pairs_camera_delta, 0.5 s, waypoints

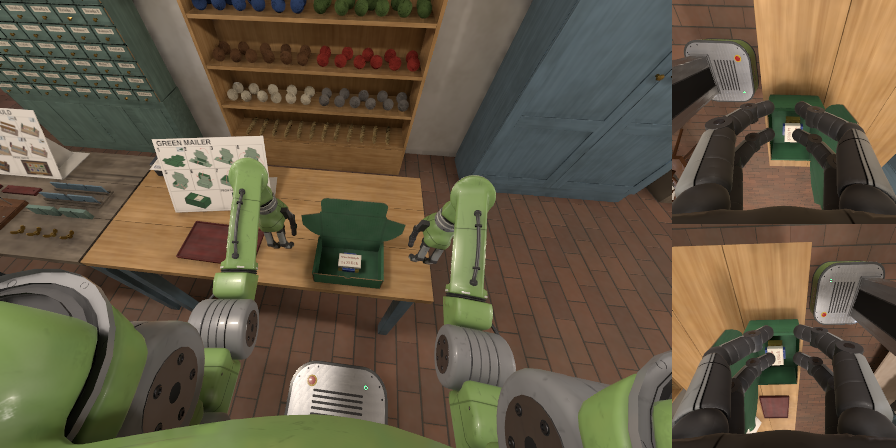R 238 78 718, -17 55 82, -12 82 -57, 22, tips 18 -19 146, 18 19 146, -18 19 147, -18 -19 147. L -149 41 745, 17 58 80, 12 -81 57, 22, tips 18 19 147, 18 -19 147, -18 -19 147, -18 18 146. Base. Camera 857, 0 -57 -82

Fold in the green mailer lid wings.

R: position x=+11 y=-85 z=+66 rotation rx=-0.7 ry=-0.5 rz=-0.3 grip=-1 thumb thumb_x=+0 thumb_y=+0 thumb_z=+0 index index_x=+0 index_y=+0 index_z=+0 middle middle_x=+0 middle_y=+0 middle_z=+0 ring ring_x=+0 ring_y=+0 ring_z=+0 | L: position x=+11 y=-86 z=+64 rotation rx=-0.6 ry=+0.7 rz=+0.7 grip=+1 index index_x=+0 index_y=+0 index_z=+0 middle middle_x=+0 middle_y=+0 middle_z=+0 ring ring_x=+0 ring_y=+0 ring_z=+0 | base forward=+0 left=+0 turn_left=+0.0
